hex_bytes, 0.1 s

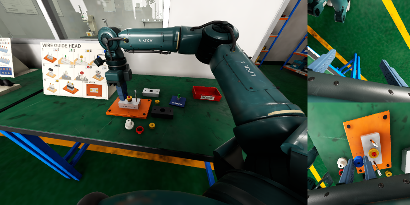R -129 243 371, 0 100 0, 15 0 99, 23. L -452 105 -61, 0 100 0, -88 0 -47, 110. Base. Head -28 37. Camera 345, 0 60 80, 100 0 0

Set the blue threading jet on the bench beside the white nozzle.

81D6ED84C800800800FF2800800800800800800000800800800800800
